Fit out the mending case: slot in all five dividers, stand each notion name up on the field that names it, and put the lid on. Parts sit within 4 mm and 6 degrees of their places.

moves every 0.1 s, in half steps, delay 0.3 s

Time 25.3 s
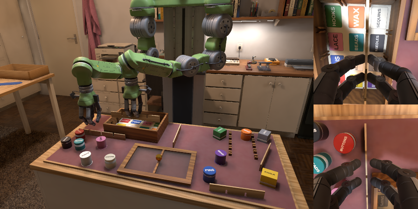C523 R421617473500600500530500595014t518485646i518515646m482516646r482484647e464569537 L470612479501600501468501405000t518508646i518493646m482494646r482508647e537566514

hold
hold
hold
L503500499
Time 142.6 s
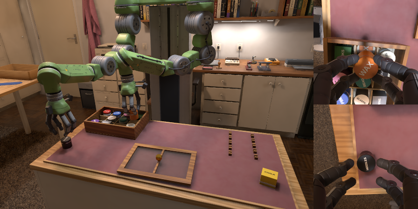C523 R396617453500600500595500467037t519473646i518526647m482526646r482474646e433564520 L469611486509600497474500403023t519520646i518481646m482482646r482519646e528568526

Li501512496m501512496r501488496
Li501512496m501512496r501488496
R504510502 L504512502i501512496m501512496r501488496
R504530500 L504530502501500498500i501512496m501512496r501488496
R506542500 L506544502i501512496m501512496r501488496
R504542502499500502500 L502548501i501512496m501512496r501488496
R502532501t500505500i500495500m500496500r500505500 L504546502i501512496m501512496r501487495
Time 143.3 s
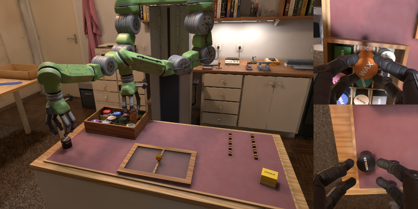C523 R396617453500600500595500467037t519473646i518526647m482526646r482474646e433564520 L469612486509600497474500403023t519520646i518481646m482482646r482519646e528569526

R502518501 L504536502i501512496m501512496r501487495
R502506501t500505500i500495500m500496500 L502522501t500496499i501506498m501506498r501494498
Rt500505500i500495500m500496500r500505500 L502510501t500501500i500501500m500501500r500500501
Rt500505500i500495500m500496500r500505500 Li500499500m500499500r500501500
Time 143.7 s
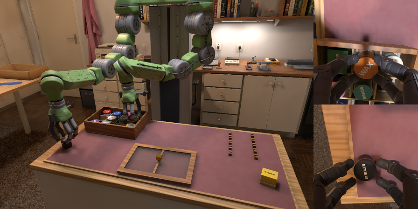C523 R396626453500600500595500468035t519474646i518525647m482525646r482475646e433568521 L469621486510599498474500403023t518520646i518481646m482482646r482519646e529574526

Rt499500500i500499500m500496500 Lt500501500i500498500m500498500r500501500
R504502502t500501500i500497499m500499500r500502500 Lt500502500i500498500m500498500r500502500
Rt500505498i500491497m500494498r500506498 Lt500503500i500497500m500498500r500503500
Rt500508497i500488496m500491497r500510496 Lt500504500i500496500m500496500r500504500
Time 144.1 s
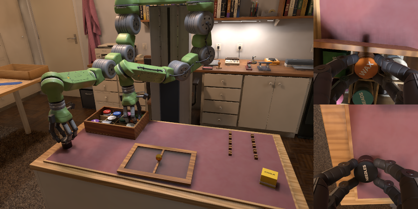C523 R396626453500600500595500467025t519480647i518521647m482521646r482480647e433568521 L469624486510600498474500403025t519521646i518480646m482481647r482520647e529576527

Lt500504500i500497500m500497500
Ri500490497 Lt500504500i500499500r500501500
hold
R501496503 L502498501t499500500
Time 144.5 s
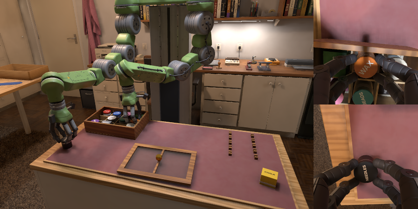C523 R396626453500600500595500467023t519481646i518520647m482520646r482481647e434568521 L469624486509600498474500403031t519524646i518477646m482478647r482523647e529576527

R501490503 L502492501t500498500
R502474501 L507476499t500504500i500494500m500493500r500507500
R504452502 L513456495i500493500
R517432507 L534452475500502500500m500494500
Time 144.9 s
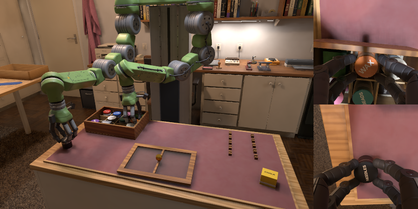C523 R396626453500600500595500468023t519481646i518520647m482519646r482481646e434568521 L469624486509600498474500403036t518527646i518476647m482476647r482524647e529575527

R540422519497500501500 L566470449500504500500t500502500
R569434533495500502500t500508498i500488496m500490497r500510497 L593488430500506500500
R597464544494500504500i500486495m500489496r500512496 L603498423497508501500
R611490552494498504500t500509497m500488496 L604500421497508501500
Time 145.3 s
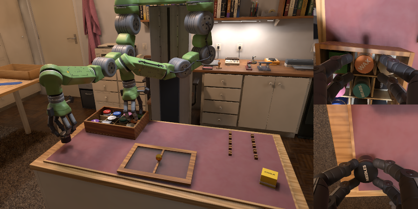C523 R397617453500600500595500467023t519481646i518520647m482519646r482481646e434565521 L472616484509600498474500404045t518531646i518470647m482470647r482530647e530571526

R616500554495498502500 L602502421497508501500
R614502553495500502500i500486495 L601502418497506501500
R614504553495500502500 L601504418498506499500
R611504552495498502500 L601502418498508499500
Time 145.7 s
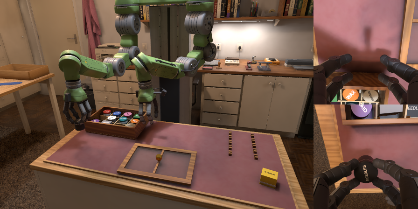C523 R415608461497600494595501468022t519481646i518519647m482519646r482482646e445570533 L492614468508600497469500405047t518531646i518469647m482469647r482531647e539570525

R603504549495498502500 L602502421497508501500
R583512540 L602502421496508500500
R554524526497500501500 L601502418496506500500e521482454
R527526513 L601502418497506501500
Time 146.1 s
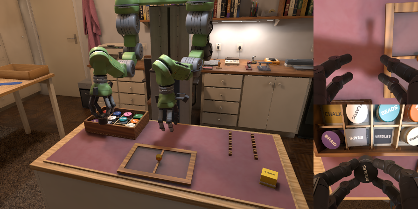C523 R438607472494599489595502468021t519482646i518519646m482519646r482482646e457576549 L513614450507600496464499407047t518531646i518469647m482469647r482531647e544570520

R508516506t499507498i500488496m500491497r500511497 L601502418497508501500
Rt499505498i500490497m500493498r500508497 L599502417496508498500
L601500418496508498500
Rr500509497 L602500421496508500500
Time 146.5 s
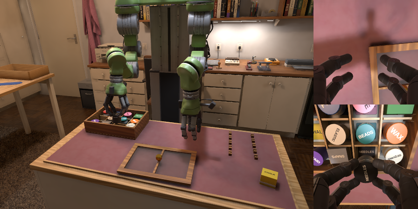C523 R451611478492599486595503469021t519482646i518519646m482519646r482482646e461581557 L535614433505600495460497409047t518531646i518469647m482469647r482531647e549567510

L600500420496506500500
L600500420496506500500
L600498420496508500500
L596500423496508500500
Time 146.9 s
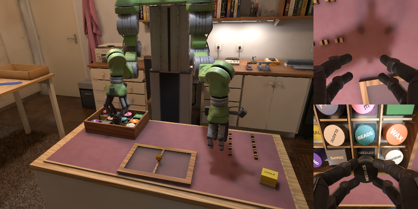C523 R451611478493599487595503469022t519481646i518519646m482519646r482481646e461581557 L556614416504600494454496411047t518531646i518469647m482469647r482531647e555563496

L589500424496506500500
L573504437496504500500
Re500494496 L552512457e530468452
L529516477
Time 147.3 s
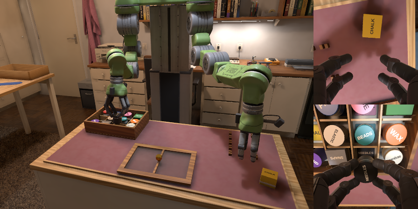C523 R451611478493599487595503469022t519481646i518519646m482519646r482481646e461581557 L578614399503600493450495414047t518531646i518469647m482469647r482531647e565556480

L508508490
L499500497498502499500
hold
hold
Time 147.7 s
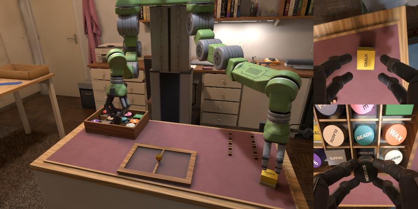C523 R451611478493599487595503469022t519481646i518519646m482519646r482481646e461581557 L590617389502600492448494415047t518531646i518469647m482469647r482531647e572549470

hold
hold
L498500504
hold
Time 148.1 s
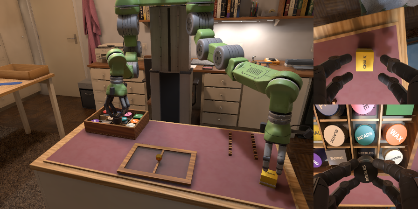C523 R451611478493599487595503469022t519481646i518519646m482519646r482481646e461581557 L590617388502600491447494415047t518531646i518469647m482469647r482531647e572548469

hold
hold
R497522503501500498500 L497518503
R494540504500500496500 L497538503503500499500
R494550504e498512510 L497546503
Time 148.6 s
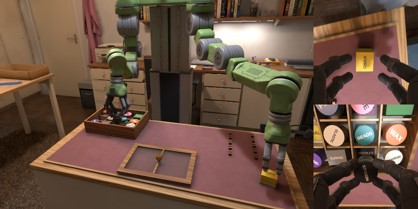C523 R451611478493599487595503469022t519481646i518519646m482519646r482481646e461581557 L590617388502600491447494415047t518531646i518469647m482469647r482531647e572548469

R497548503 L497536501t500498500i500503500m500503500r500497500
R498540504t500506498m500492497 L498524504t500495500i500505500m500506500r500495500
R499528502t500505499i500492498m500493498r500508498 L498510504i500505500r500495500
R499516502t500502499i500497499m500498499r500503499 L498504504t500495500i500505500m500506500r500495500
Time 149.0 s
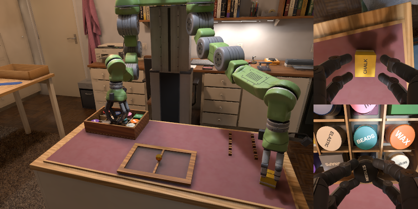C523 R450618478495599487595501469022t519481646i518519646m482519646r482481646e460583559 L590623389502600493447495415047t518531646i518469647m482469647r482531647e572549468

Rt500499500i500501500m500501500r500499500 Lt500501500i500505500m500501500r500499500
Rt500499500i500501500m500501500r500499500 Lt500499500i500502500m500504499r500497500
Rt500498500i500502500m500502500r500498500 Lt500495499i500507498m500509498r500492498
Rt500497500i500502500m500502500r500498500 Lt500490497i500511496m500513496r500486496
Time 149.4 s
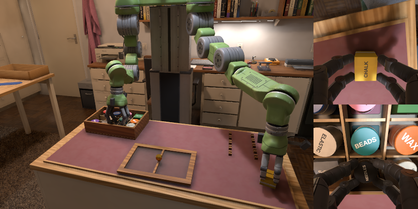C523 R450624478495599487595501469023t519481646i518520647m482520646r482481646e461586560 L590626389502600492447495415038t518527647i518473647m482474647r482527647e572550468

Rt500496500i500504500m500504500r500496500 Lt500490497i500513496m500514496r500485496
Rm500504500r500495500
Rm500505500 Lm500514496
Rr500495500 Lr500487496
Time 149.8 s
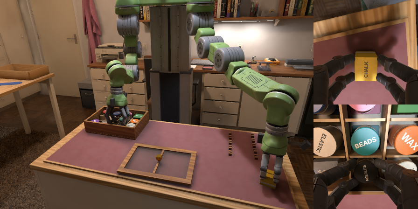C523 R450624478495599487595501469029t519478646i518522647m482522646r482479646e461586560 L590626389502600493447495415035t518526646i518475646m482475647r482526646e572550468

R498502504
R498496504m500504501 L499494502
R497488503r500496501 L499484502
R488466504m500500501r500498501 L496462505
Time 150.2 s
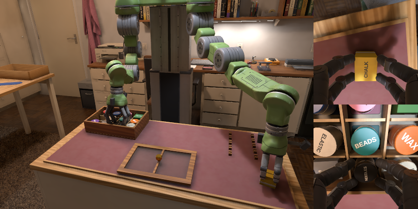C523 R450624478495599487595501469034t519475646i518525647m482524645r482477646e461586560 L590626389502600493447495415035t518526646i518475646m482475647r482526646e572550468

R474450506t499499500r500501500 L489440511
R436458515503500499500 L469424524
R398478521505500498500r500501500 L442426541500498500500
R375494525505500498500 L416450558502496501500
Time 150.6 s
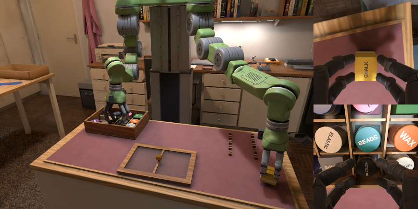C523 R449618478495599487595501469034t519475646i518525647m482527647r482473646e460584560 L589621389502600492447495415035t518526646i518475646m482475647r482526646e572550468

R368500526505500498500 L400476569
R369502529507500499500 L394494573504496502500
R372502532506500500500 L394500573504496502500
R376502540504500500500 L394504573504496502500
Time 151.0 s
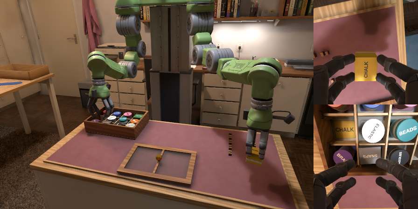C523 R427614483497599490595500469035t518475646i518525647m482526647r482474646e456580557 L576608398502600492449494414035t518526646i518475646m482475647r482526646e566553478

R379502548504500500500 L394504573504496502500
R381500557506500500500 L394502575504496502500
R384502563506500500500 L394502575504496502500
R391502561504500500500 L394504573504496502500
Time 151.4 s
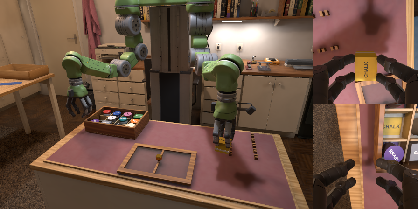C523 R401614490499600494595499469035t518475646i518525647m482526647r482474646e447576553 L554608413502600493451495413035t518526646i518475646m482475647r482526646e556560492

R402502555504500500500 L395504572502494501500
R423500544 L395504572502494501500
R448500531504500502500 L394502573504496502500
R474502515 L396502574504496502500
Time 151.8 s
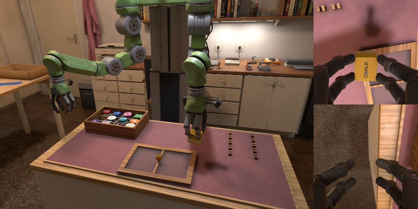C523 R377614503501600498595499469035t518475646i518525647m482526647r482474646e436572551 L532608428502600494454496411035t518526646i518475646m482475647r482526646e548564504

R491500505 L399504573504496502500
L397504572504496502500
L397502572502496501500
L397502572501496503500
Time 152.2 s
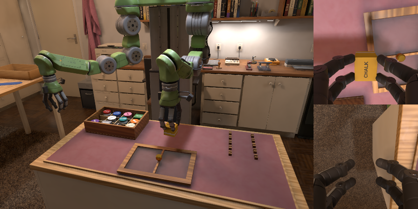C523 R367614508501600500595499469035t518475646i518525647m482526647r482474646e429569551 L509608443502600495457496410035t518526646i518475646m482475647r482526646e542566512

L397502572501496503500
L397502572503496503500
L399502573504496502500
L399502573502496501500
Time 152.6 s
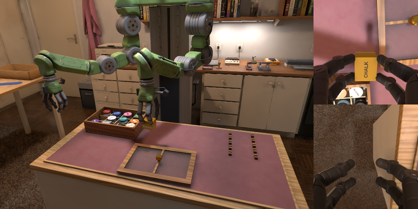C523 R367614508500600500595500469035t518475646i518525647m482526647r482474646e429569551 L487608459502600496460497408035t518526646i518475646m482475647r482526646e535568517

L397502572501496503500
L398502570501496503500
L400500571501496503500
L399500573503496503500
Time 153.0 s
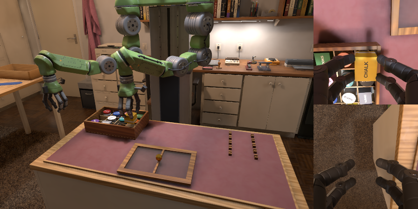C523 R367614508500600500595500469035t518475646i518525647m482526647r482474646e429570550 L465608474502600497463498407035t518526646i518475646m482475647r482526646e525568519

L400502571503496503500
L404504566501496503500
L415506560501496503500
L435512547
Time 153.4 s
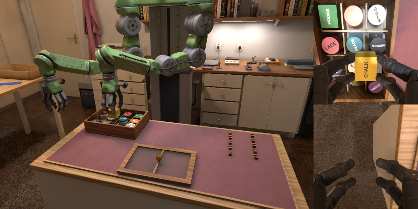C523 R367614508500600500595500469035t518475646i518525647m482526647r482474646e429570550 L443608489502600498466499406035t518526646i518475646m482475647r482526646e511567521

L457516530
L481514514
L497506503
hold
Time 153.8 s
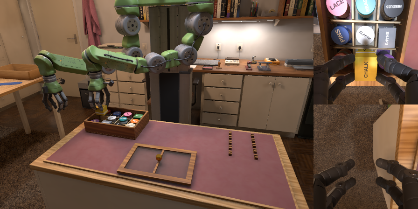C523 R367614508500600500595500469035t518475646i518525647m482526647r482474646e429570551 L426610501502600499468500405035t518526646i518475646m482475647r482526646e498564524

hold
hold
hold
R504500502
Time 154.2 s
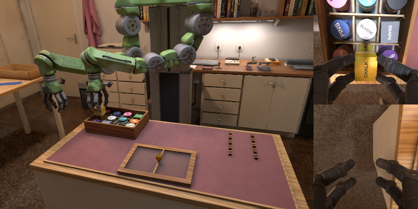C523 R367614508500600500595500469035t518475646i518525647m482526647r482474646e429570551 L424611501501600499468500405035t518526646i518475646m482475647r482526646e496564524

L504500500
hold
hold
hold
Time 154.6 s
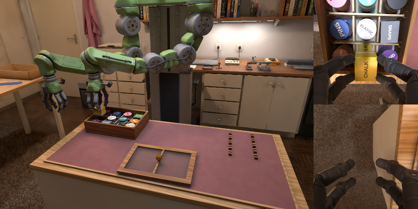C523 R367614508501600500595499469035t518475646i518525647m482526647r482474646e429570551 L424611501501600499468500405035t518526646i518475646m482475647r482526646e496564524

L503520503
L503538503
L504548502
L502548501
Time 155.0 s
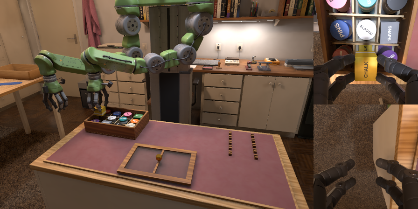C523 R367614508500600500595500469035t518475646i518525647m482526647r482474646e429570551 L424611501501600499468499405035t518526646i518475646m482475647r482526646e497564524

L504540502
L504528502t500494498i500509497m500511497r500490497
L502516501t500498499i500503499m500504499r500497499
Lt500501500i500499500m500499500r500501500
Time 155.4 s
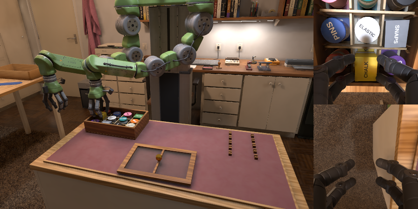C523 R367614508500600500595500469035t518475646i518525647m482526647r482474646e429570551 L425621501501600499468500405035t518526646i518475646m482475647r482526646e497568525

Lt500501500i500499500r500501500
Lt500502500i500498500m500498500r500501500
Lt500502500i500498500m500498500r500502500
Lt500502500i500498500m500497500r500502500
Lt500501500m500498500
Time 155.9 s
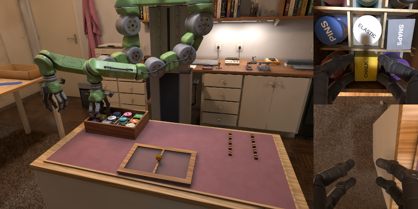C523 R367614508500600500595500469035t518475646i518525647m482526647r482474646e429570551 L425624501501600499468500405038t518527646i518473646m482473647r482528646e498570525

L504500502i500498500m500497500r500502500
L504494502t500501500m500498500
L504484502t500498500i500502500m500504499r500497500
L507466494t500496500i500504500m500505500r500495500
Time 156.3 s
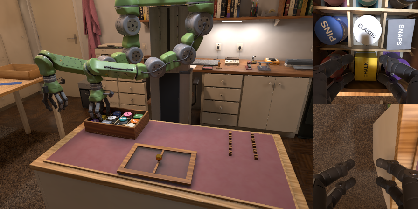C523 R367614508500600500595499469035t518475646i518525647m482526647r482474646e429570551 L425624501501600499468500405043t518530646i518471646m482471647r482529646e498570525

L516454483m500505500
L540460456t500496500i500504500m500504500r500496500
L563478431i500504499m500505499r500496499
R504500500 L576492414t500499500i500501500m500501500r500498500
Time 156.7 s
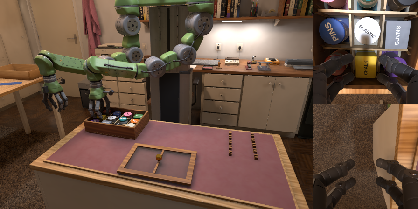C523 R367614508500600500595499469035t518475646i518525647m482526647r482474646e429570551 L425621501501600499468499405042t518529646i518471646m482471646r482529647e498569524

L580498410t500499500i500503500m500503500r500497500
L581502408500498500500t500495499i500507498m500508498r500492498
L581502408t500499500i500501500m500502500r500498500
L581502408t500501501i500498501m500497501r500503501
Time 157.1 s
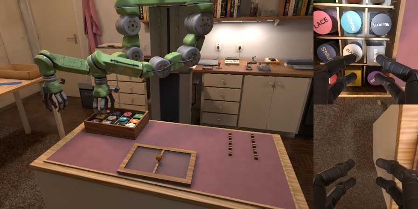C523 R367614508501600500595499469035t518475646i518525647m482526647r482474646e429570551 L436614488500600499468499405033t518524646i518476646m482477646r482524646e505569519

L580502410501498498500
L581502408
L581502408498498499500
L578500409
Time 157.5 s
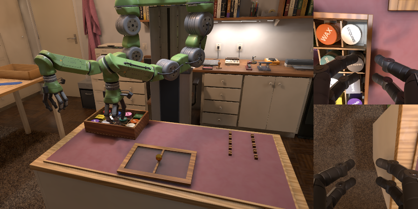C523 R367614508501600500595499469035t518475646i518525647m482526647r482474646e429570551 L453614468500600500469500405029t518523646i518478646m482480646r482521646e514570512

L578500409
L581502408500498500500
L580502410
L575502416
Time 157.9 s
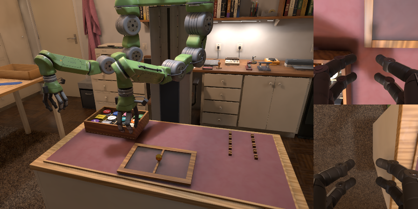C523 R367614508500600500595499469035t518475646i518525647m482526647r482474646e429570551 L470614448500600500470500405032t518524647i518477647m482476647r482524647e521569504

L567506426
L551514443e514480465
L535516462
L518512483
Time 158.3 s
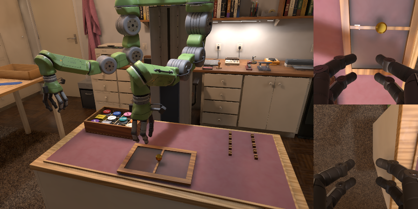C523 R367614508500600500595499469035t518475646i518525647m482526647r482474646e429570551 L486614429500600501471501404032t518524647i518477647m482476647r482524647e526566494

hold
L502500501
hold
R506500500
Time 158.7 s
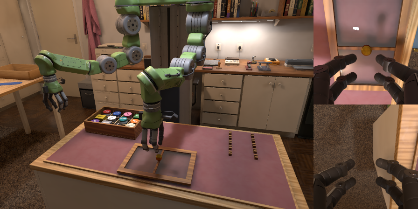C523 R367614508500600500595500469035t518475646i518525647m482526647r482474646e429569551 L494617420500600501471501404032t518524647i518477647m482476647r482524647e529564488

R526500494
R553502487501498503500
R584500480503496503500
R606500474503496503500
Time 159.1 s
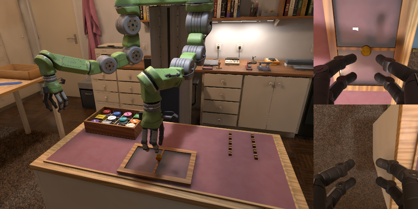C523 R367614508501600500595499469035t518475646i518525647m482526647r482474646e429569551 L494616420500600500471500404032t518524647i518477647m482476647r482524647e529564488

R620502471504496502500
R625502469504494502500
R626502467504494502500
R623504468504496502500e546496514
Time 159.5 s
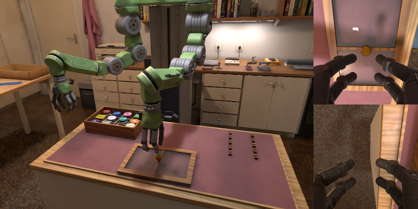C523 R383614504498600501596502471035t518475646i518525647m482526647r482474646e440572553 L494617420500600500471500404032t518524647i518477647m482476647r482524647e529564488

R618504471504496502500e536494513
R608502473502496501500e527496507
R584504478503496499500e517498501
R560502486e510496497
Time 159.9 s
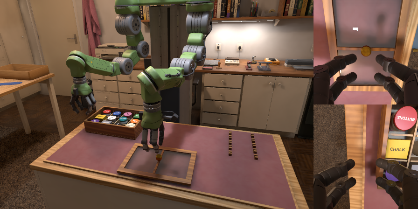C523 R409614497495600504597505474035t518475646i518525647m482526647r482474646e452574557 L494617420500600500471500404032t518524647i518477647m482476647r482524647e529563488

R531502493e503496497
Re501496498
hold
hold
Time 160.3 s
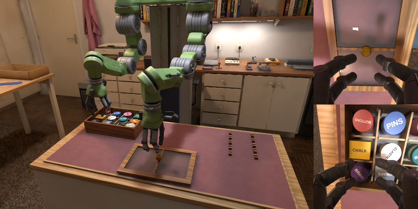C523 R427614492494600506597507477035t518475646i518525647m482526647r482474646e456574559 L494617420500600500471500404032t518524647i518477647m482476647r482524647e529563488

hold
R502502501
Rt500510502i500498502m500497502r500504502
Rt500530501i500496506m500495506r500507506
